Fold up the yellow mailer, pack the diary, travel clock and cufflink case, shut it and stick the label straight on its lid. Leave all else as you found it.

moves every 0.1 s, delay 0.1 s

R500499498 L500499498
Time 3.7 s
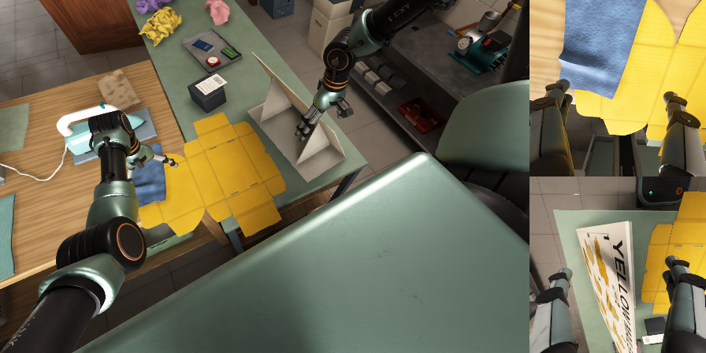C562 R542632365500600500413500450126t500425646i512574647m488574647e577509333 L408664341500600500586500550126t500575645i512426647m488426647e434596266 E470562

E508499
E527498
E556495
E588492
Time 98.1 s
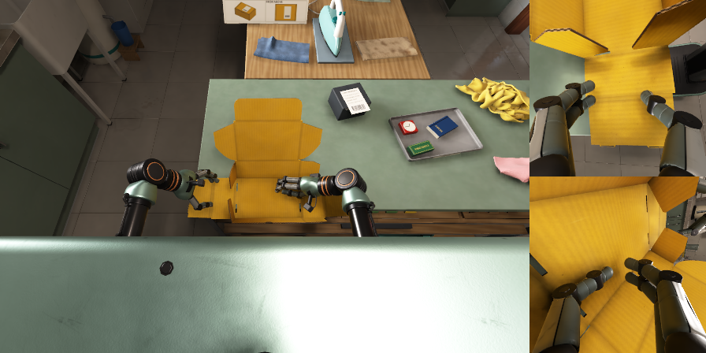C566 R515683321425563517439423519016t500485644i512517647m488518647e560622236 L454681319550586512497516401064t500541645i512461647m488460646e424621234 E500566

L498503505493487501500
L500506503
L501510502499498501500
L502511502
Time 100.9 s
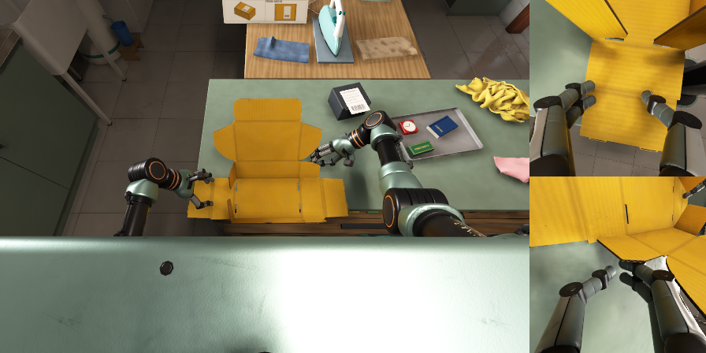C566 R546680343433574489425434509003t500489646i512510647m488510647e575612275 L452684320547588512512507401064t500542646i512461647m488461646e424621235 E500566

R501498468506500500500
R498503465508500500500 Lm500495501
R491504466510500501500 Lt500493500
R484503470511500502500
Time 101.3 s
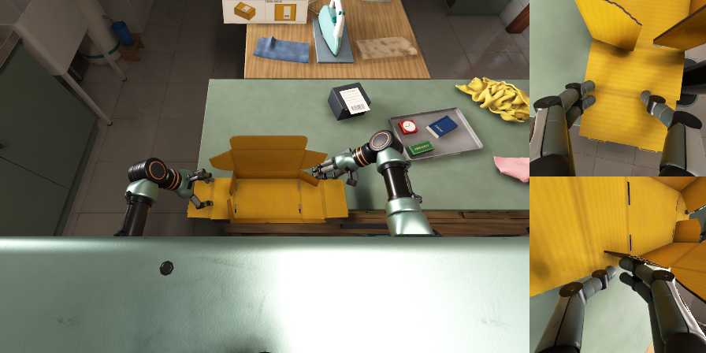C566 R545680329433575498425433501003t500489646i512510647m488510647e577619254 L451684320547588512512507401064t500541645i512461647m488460646e424621235 E500566

R475502476513500503500i500501500
R471501484513500504500 L501510501
R481500494508500502500
hold
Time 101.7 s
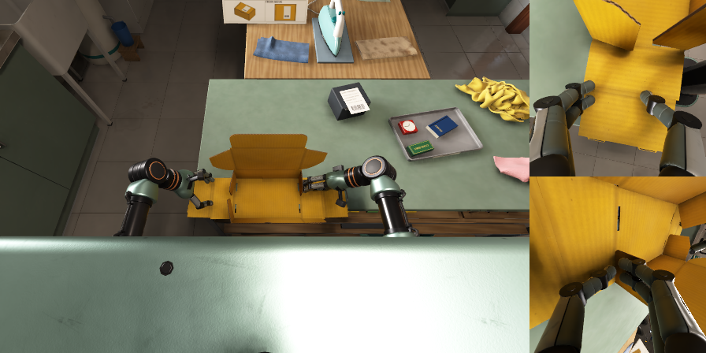C566 R535680322431572510428432489003t500489646i512510647m488509647e574621239 L452684320547588512512507401064t500541645i512461647m488459647e424621236 E500566

Rm500501500
R500501502
Rm500502500 Lt500494501m500497501
hold
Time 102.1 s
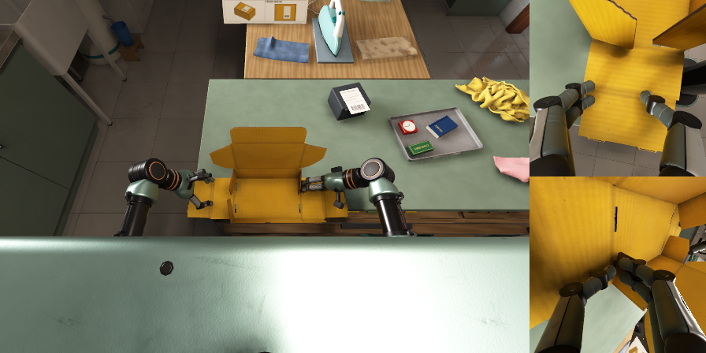C566 R535680322431571511428432489003t500489646i512510647m488509646e573621239 L451684320547588512512507401064t500541645i512461647m488459647e424621235 E500566

R499502502
R498502504 Lt500495501
R498502504
hold
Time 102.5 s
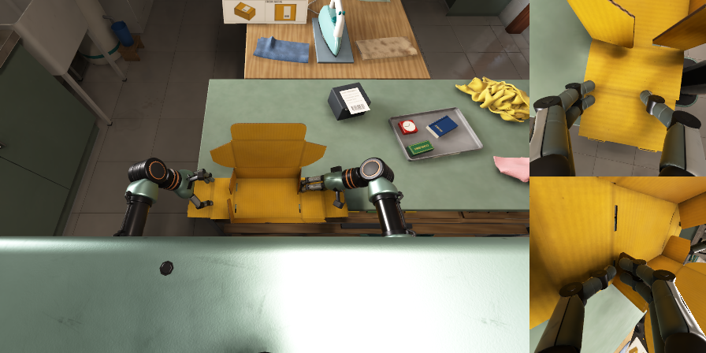C566 R535681322431571510428432489004t500489646i512510647m488510646e573621239 L452684320547588511512507401064t500541646i512461647m488460647e424621236 E500566

hold
hold
R490500501505500500500
R481499502510500500500
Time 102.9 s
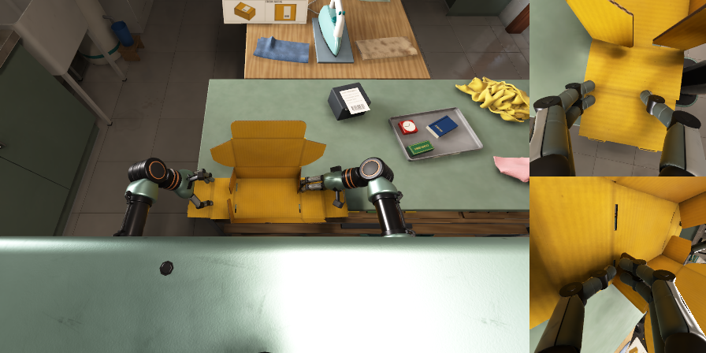C566 R533681322431571512428432487004t500489646i512510647m488510646e572621238 L451684320547588511512507401064t500541646i512461647m488460647e424621235 E500566

R476499506513500500500 Lm500497501
R475499511513500500500 Lt500495500
R479502515509500500500m500502501 Lt500495500
R484504515505500500500
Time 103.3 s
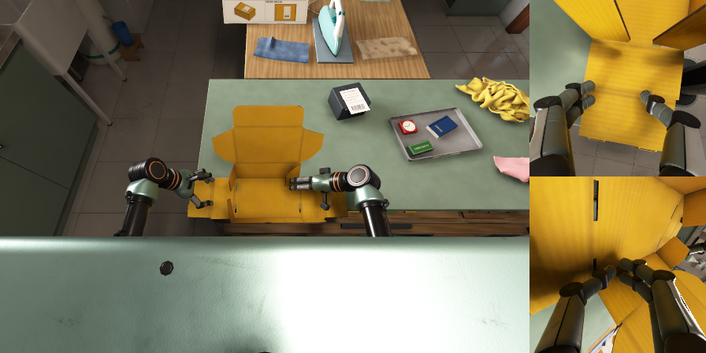C566 R524681326431568524428435476004t500489646i512510647m488510646e564622236 L452684320547588512512507401064t500541646i512461647m488460647e424621236 E500566

R491503511
hold
Lm500497500
R502500500
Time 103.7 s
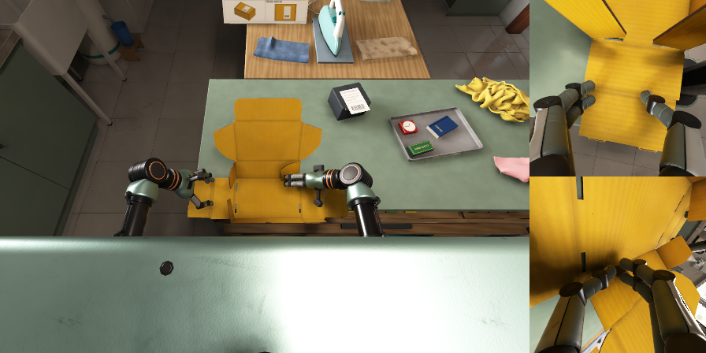C566 R521681329431567526428435474004t500489646i512510647m488510647e561622237 L452684320547588512512507401064t500541645i512461647m488460647e424621235 E500566

R510498493496500500500
R521496487492500500500
R531499487486500500500 Lm500498501
R535502489482500500500
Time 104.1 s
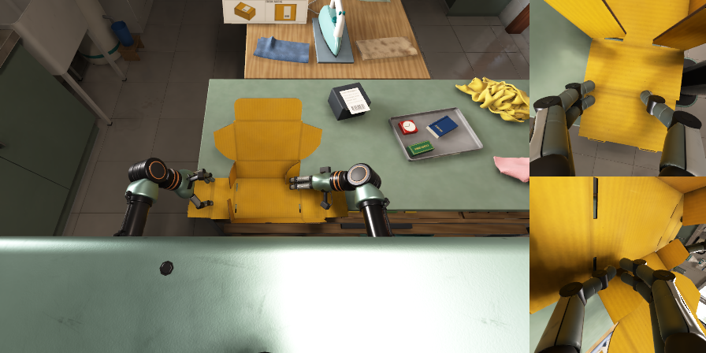C566 R530680324431570518428433482005t500489646i512510647m488511647e569622236 L452684320547587511512507401064t500541645i512461647m488460646e424621236 E500566

R534498487487500500500m500499500
R531492481
R533489472
R535488466501500500500
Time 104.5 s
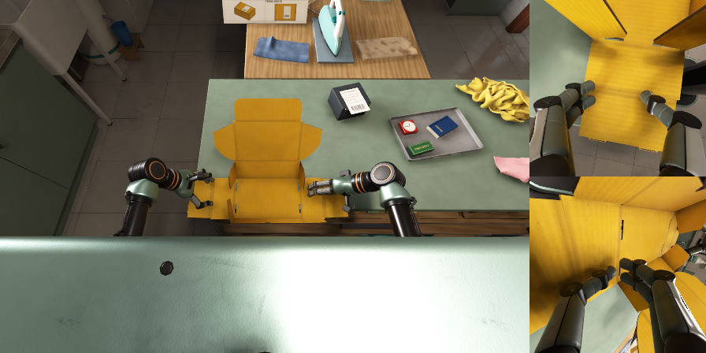C566 R544677314431572510428432490004t500489646i512510647m488511647e584618231 L452684320547588511512507401064t500541645i512461647m488460646e424621235 E500566

R532492460503500500500
R526498456504500500500
R517506453505500499500
R505513453506500499500
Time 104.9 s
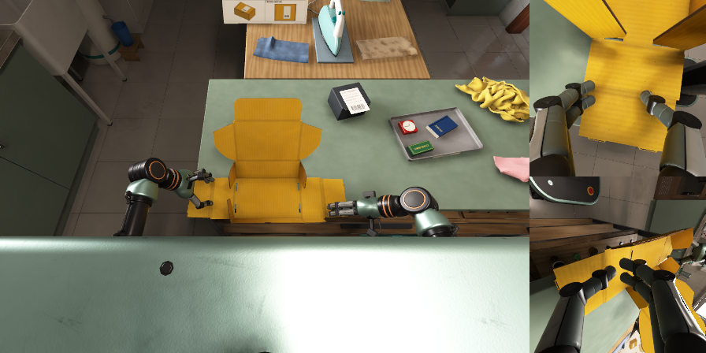C566 R556676295432572514427433486004t500489646i512510647m488510647e601605214 L451684320547588512512507401064t500541645i512461647m488460646e424621236 E500566

R489514464505501499500
R477511478504501499500 Lm500498501
R474507491503500499500
R478503503502500499500
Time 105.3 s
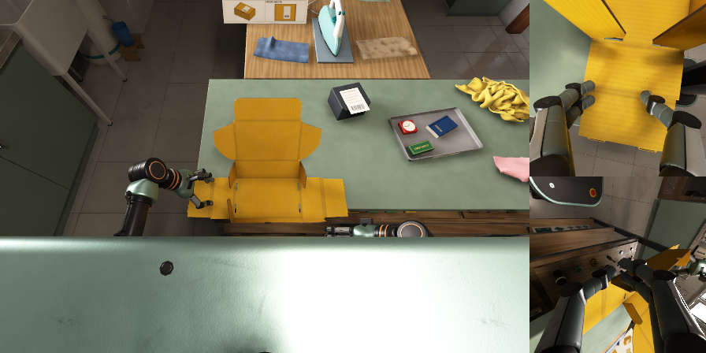C566 R549681284433571520426435482004t500489646i512510647m488510647e595603203 L452684320547588512512507401064t500541645i512461647m488460647e424621236 E500566

R488497520499500499500 Lm500499501
R499494534496500500500
R502498538495500500500
R499503536494500500500
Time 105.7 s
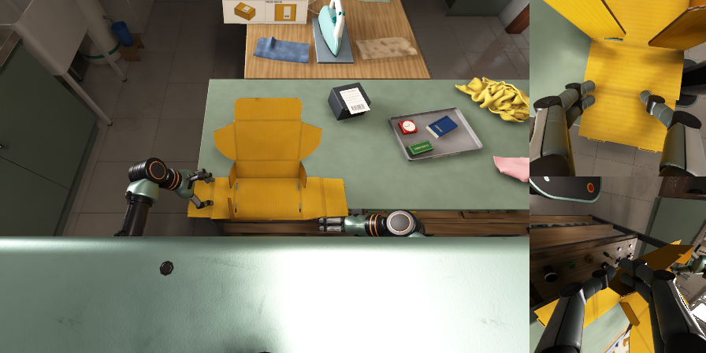C566 R546680295433572518426435484004t500489646i512510647m488510647e590610211 L452684320547588512512507401064t500541645i512461647m488460647e424621236 E500566

R492503533493500500500
R484502531492500500500
R475501527490500501500m500499499
R471501519489499503500 Lt500496501m500500501
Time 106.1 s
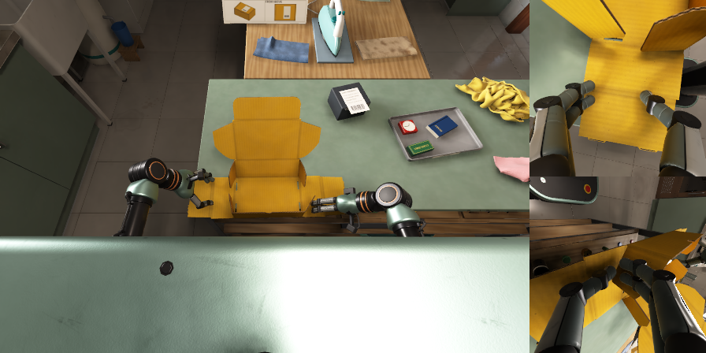C566 R540681307432573509427433492004t500489646i512510647m488510647e580618225 L452684320547588512513507401064t500541645i512461647m488459647e424621235 E500566

R479501511492499502500
R492500504m500501500
Ri500501500
Rm500501501
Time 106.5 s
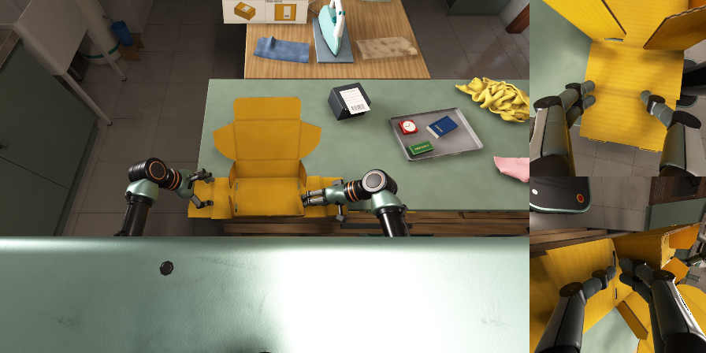C566 R535681309431572503428431496003t500489646i512509646m488509646e575620230 L452684320547587512512507401064t500541646i512461647m488460647e424621235 E500566

hold
Lt500496500
R499501502
R492502505495500500500
R483503509490499500500i500501501
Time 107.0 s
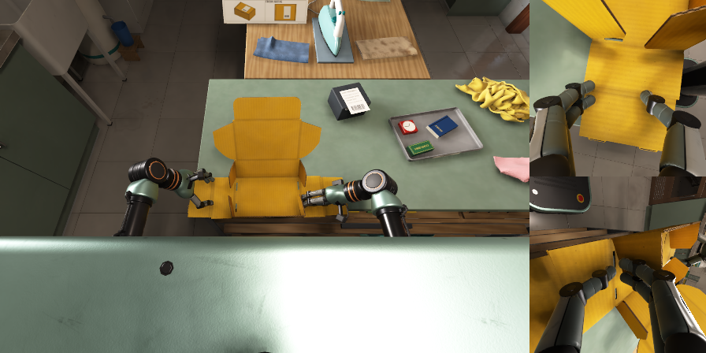C566 R535681309431572502428431497004t500489646i512509646m488510647e573621232 L452684320547588512513507401064t500541646i512461647m488460647e424621235 E500566

R477502505488498500500 Lm500500499
R476500496489499500500i500502501 Lm500501500
R479500489491500499500
R483501487494500499500 Lm500500501
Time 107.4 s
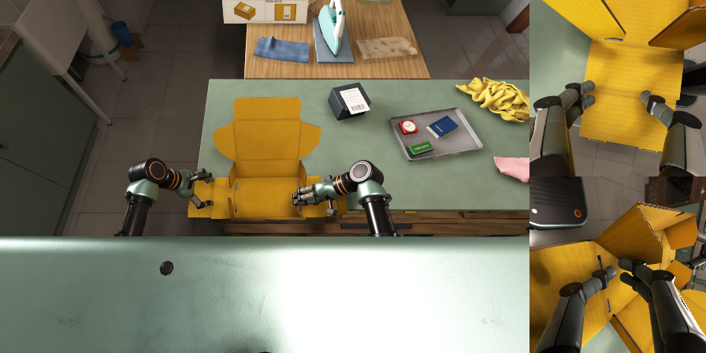C566 R526682308431571490428431507003t500489646i512509646m488510647e564622237 L452684320547587512512507401064t500542645i512461647m488460646e424621235 E500566

R490501490
Ri500502501
hold
R500500503
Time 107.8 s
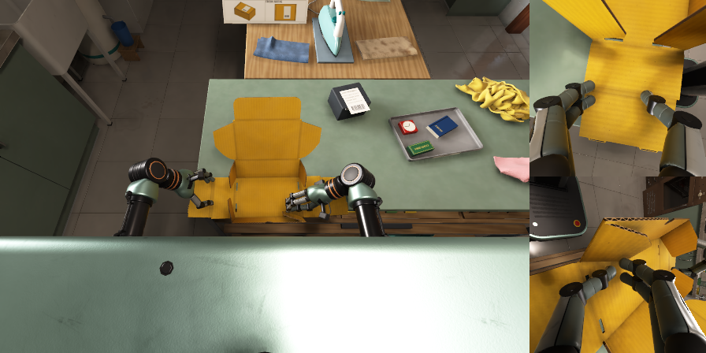C566 R522682305431571487428432510004t500489646i512510647m488510647e562622236 L452684320547587512512507401064t500541645i512461647m488460646e424621236 E500566

R508499508502500500500
R518497514506500500500 Lt500495501
R528497514512500501500
R534499510517500501500
